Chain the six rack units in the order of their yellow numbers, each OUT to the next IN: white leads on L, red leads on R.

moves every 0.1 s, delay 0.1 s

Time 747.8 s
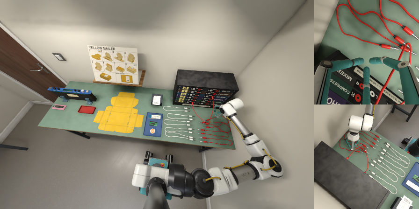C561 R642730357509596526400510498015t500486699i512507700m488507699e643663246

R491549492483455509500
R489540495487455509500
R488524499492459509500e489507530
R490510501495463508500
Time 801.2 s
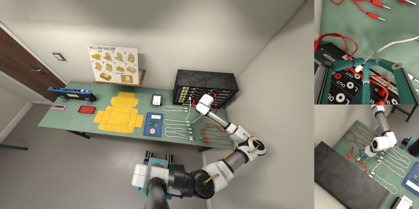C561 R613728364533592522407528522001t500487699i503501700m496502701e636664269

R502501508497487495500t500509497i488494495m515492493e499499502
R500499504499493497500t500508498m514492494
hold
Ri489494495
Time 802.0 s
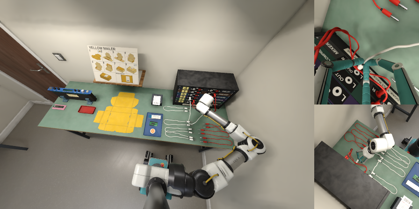C561 R615729368534591524406534502002t500487700i503501700m495502702e635664270

Rt500512496i485492493m519490491
Rt500513496i484491493m520489491
Rt500514495i482491492m521489490
Rt500515495i481490491m523488489
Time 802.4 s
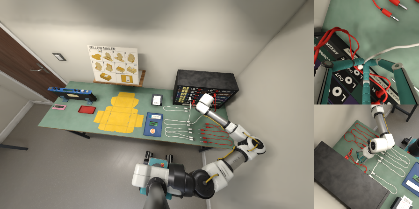C561 R615729368534591524406534503001t500487700i503501700m495502702e635664270

Rt500516494i480489490m524487488
Rt500517494i478488489m525486487
Rt500512496i484492493m519490491
Rt500508498i489494496m515492494
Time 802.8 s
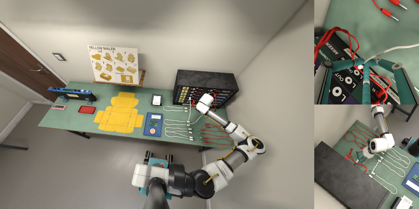C561 R615729368534591524406534503000t500487699i503501700m496502701e635664270

R499498499
R498494497
R498489494
R497482490m515492493
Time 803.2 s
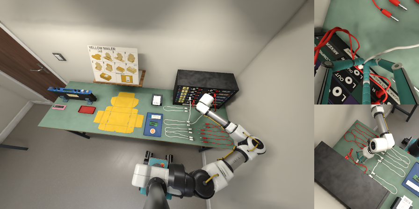C561 R615729368534591524406534503002t500487700i503501700m495502702e635664270

R496476487
R494469485
R493464484
R492463485
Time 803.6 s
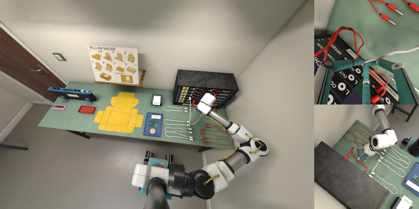C561 R614723365534591524406534503002t500487700i503501700m495502702e636662268

R492466487t500508497
R493472491
R494479493
R496486496
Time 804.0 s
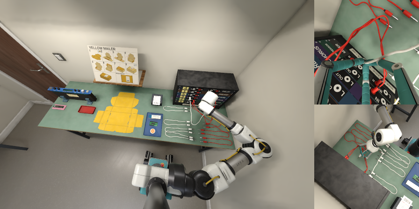C561 R612711360534591525406534503001t500487700i503501700m495501702e637658267

R497492497
hold
hold
hold
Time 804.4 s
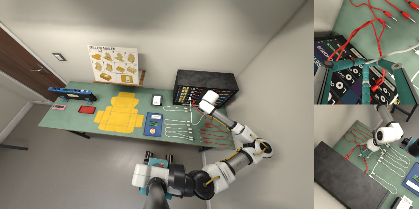C561 R612709360534591524406534503001t500487700i503501700m495501702e637657267

hold
hold
hold
hold
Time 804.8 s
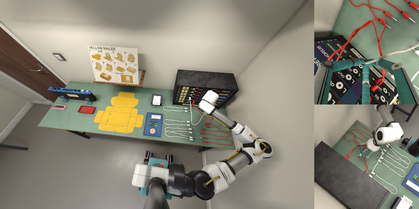C561 R612709360534591524406534503001t500487700i503501700m495501702e637657267

hold
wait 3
R500502500503499500500
R501505500507498501500
R503510500513496501500
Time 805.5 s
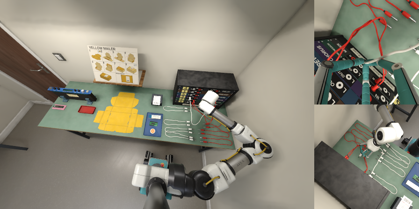C561 R612709360534591526406534503001t500487700i503501700m495501702e637657266

R504514500518494501500
R505519500523492500500
R505523500527491500500
R505525500530490499500
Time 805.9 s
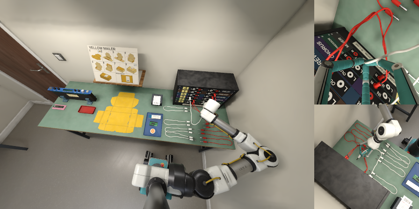C561 R613714362531584545406533504001t500487700i503501700m495501702e641661256

R504527500532490499500
R503527501532490498500
R501527501531490498500
R500525500529491497500
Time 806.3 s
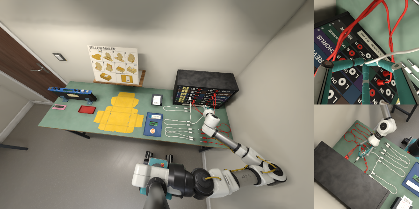C561 R615721365527566570406533506001t500487700i503501700m495501702e644665238

R498523499525492497500
R497519499520493497500
R497514499515494498500
R498509499510496499500
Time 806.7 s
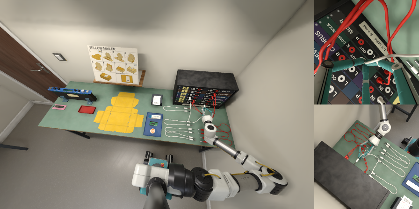C561 R615727366523543587406534508001t500487700i503501700m495501702e644668230

hold
R498500500
hold
hold
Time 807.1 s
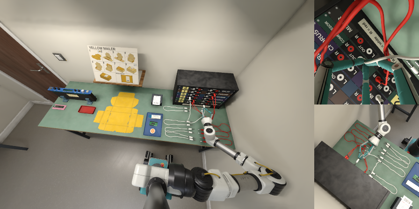C561 R615729366520535591406534507001t500487700i503501700m495501702e644670230

hold
hold
hold
R499497500
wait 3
R499500502502501499500
R499501504505502499500
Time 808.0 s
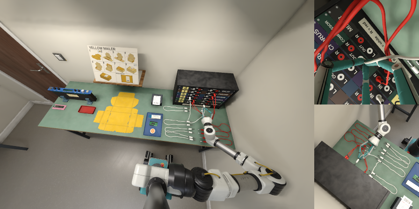C561 R615729367520535591406534507001t500487700i503501700m495501702e644670230

R498503507507503499500
R498503508508503499500
R499502509
R499500510e499504510
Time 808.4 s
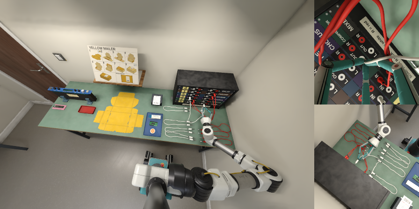C561 R615730369523529593407534512001t500487700i503501700m495501702e644673233

R500499510
R500498510
hold
hold
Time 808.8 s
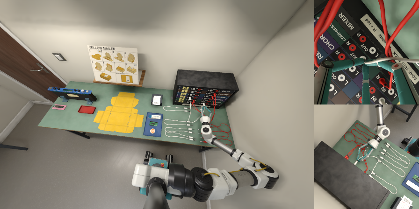C561 R616730372524527593407534514001t500487700i503501700m495501702e643674236

hold
hold
hold
R499499504
R499499508501500500500
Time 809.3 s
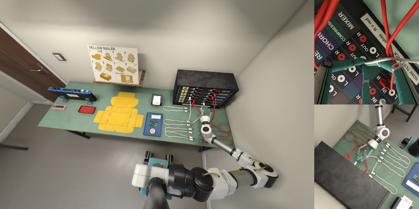C561 R616730373524527593407534514001t500487700i503501700m495501702e643674236

R501500510505499499500
R502500509508496499500
R503502507511494498500
R502502505512492498500
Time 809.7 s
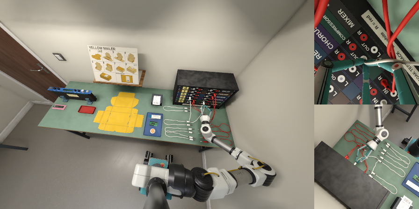C561 R616730376523523595407534514000t500487700i502501700m496501701e643676238

R501501505510493499500
R500501508
R500499511
R500498514
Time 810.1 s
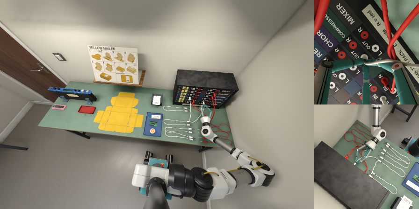C560 R616730377516512598407534511000t500487699i502501700m496501701e642677238

R501498515
R501497515
R501497514
R501497515t500509498i488493495m516493494
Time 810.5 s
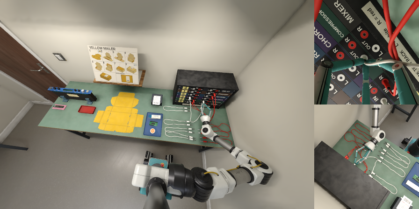C560 R617730380515512598406534511001t500487699i503501700m495501701e642678240

Rt500509498i486492494m517492493
Rt500511497i484491493m518491493
R502499510t500512496i481490492m519490492
Rt500513496i480489491m520490491
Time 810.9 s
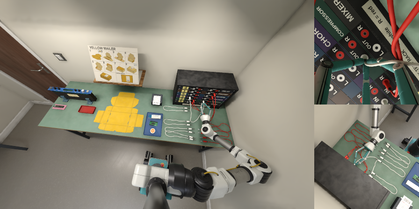C560 R617730382515512598407534511002t500487699i505503701m497501700e642679242

Rt500514495i479488490m521489490
Rt500515495i477487489m522488489
R501499506t500514496i480489491m520490491
R500499499t500507498i490495495m508496495
R498498492498501500500t500501500i502502498m496503499
R495496486495503500500t500498501i507504499m491506500
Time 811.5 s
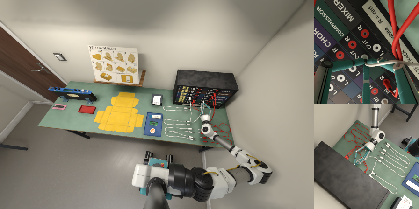C560 R617730382515512598407534511002t500488699i505503701m497501700e642679241

R489490480489505501500i508504499m492505500
R482483478483507502500i508503500
R478478479480508506500
R475477481480509512500i500500501
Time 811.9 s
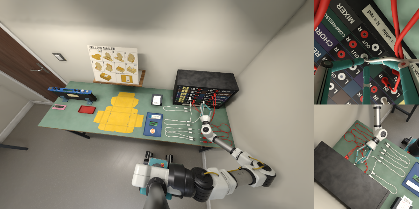C561 R615728376520521596407534512015t500486700i512507699m489506699e643675237

R472474482481512519500
R465468482481517526500i498499500e500486518
R456463484479521531500
R445461487478525533500
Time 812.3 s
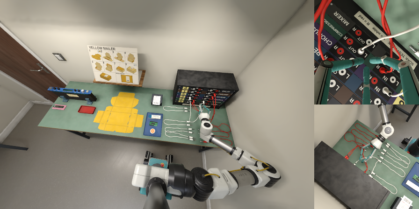C561 R608721370525544586404520518015t500486700i513507700m488507699e643671238

R437467492477529533500
R430477500477532531500
R429492510478535529500e459496600
R432509521479537527500
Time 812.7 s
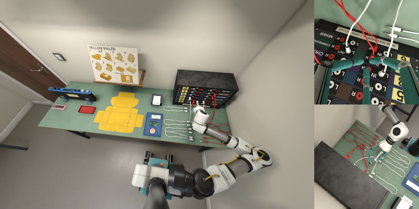C561 R590713367526571566411492544015t500486700i512507699m488507699e639669260

R440528529481540524500
R452547535482541522500
R468562535484542519500
R486572531486542516500
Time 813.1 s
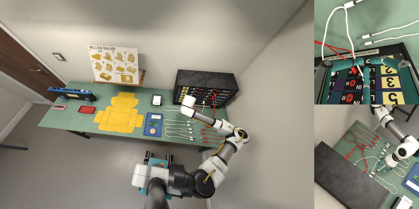C561 R571720373525590537441484579015t500486700i512507699m488507699e623671289

R503571522488540513500
R515565511491537510500
R521551502493531507500e491520500
R519537497496526504500
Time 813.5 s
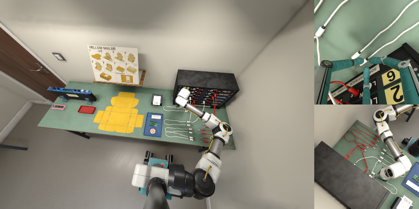C561 R569740379521597514479490597015t500486700i512507699m488507699e611681298

R513523496498518503500
hold
R502504498
hold
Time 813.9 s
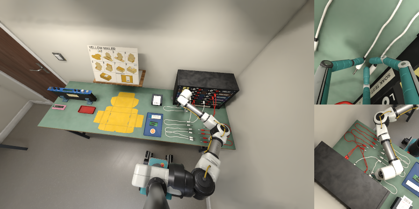C561 R574753378518598504508495600015t500486700i512507699m488507699e609685297

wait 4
R499499499
hold
hold
Rt500492500i496498500m504498500
hold
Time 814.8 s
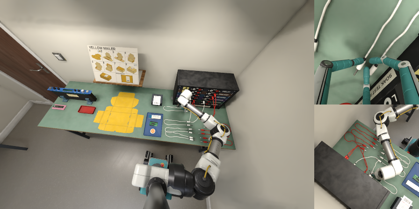C561 R575754378518598504509495599015t500486700i512507699m488507699e610685297

Rm504498500
Rt500498500
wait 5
R497504499500501500500
R495510500500502500500
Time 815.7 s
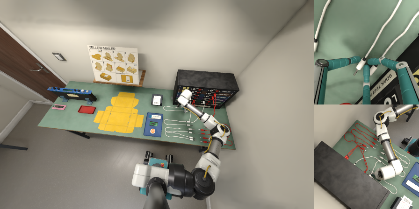C561 R575754378518598504509495599014t500478700i508505699m492504699e610685297

R494514500
R495513501
R497508500
hold
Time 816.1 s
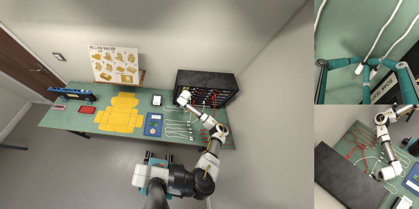C561 R574757378518598503510495599014t500478700i508505699m492504699e608687297

hold
hold
Rt500505500i496498500m504498500
R499502499
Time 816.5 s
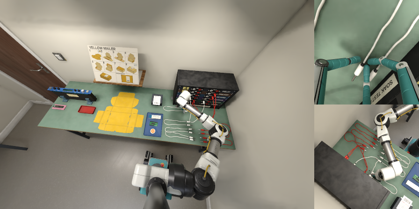C561 R574758379518598503510495599014t500478699i508505699m493504699e608688298

Ri496498500m504498500
Rt500505500i496498500m503498500
R499502500t500505500
Rt500506500
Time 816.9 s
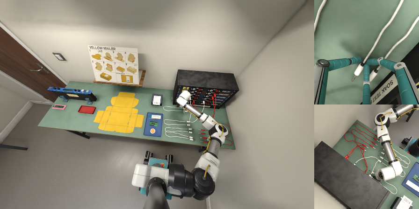C561 R574758379518598503510495599009t500480700i506503700m495503700e608688298

Rt500506499
Rt500506499
Rt500506499i496498499m505498499
Rt500501500i495497500m507497499
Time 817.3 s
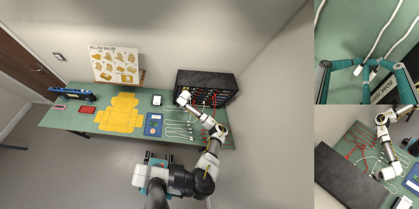C561 R573758379518598503510495599005t500485700i504502700m494502700e608688298

R499499498500498500500
R496495498499494500500t500501500i498499499m504498498
R491487495499488500500t500512496i486493493m516492492
R483476492498481501500t500521492i475486486m527486485
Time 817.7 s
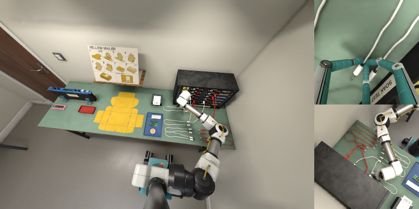C561 R573758378517598503508495600004t500485700i504502701m495502701e608687297

R474462488499476501500
R467452484498471502500t500511496i485493493m517491492
R465442480498469501500t500507498i490496496m512494495e506474504
R467433479498468501500e508463505
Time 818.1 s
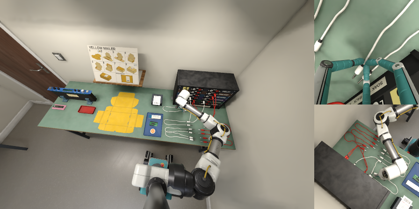C561 R566749375515599506485496599001t500487699i503500699m496502700e610684297

R473426479498468501500e511451504
R482422480498468501500e514439501
R493420483499468500500e515439496
R503418486499468500500e517436490
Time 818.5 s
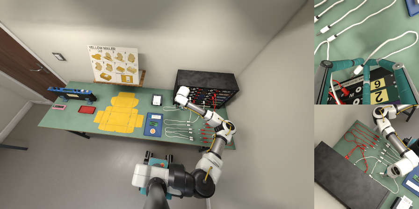C561 R557727370512599509452498588002t500487699i503501700m496502700e613670299

R515420490499467500500e518442484
R527422495499465500500e519449479
R537430500500463499500t500509497i488494495m514492494e520455475
R545440505501461499500t500510497i487493494m515491493e519466474
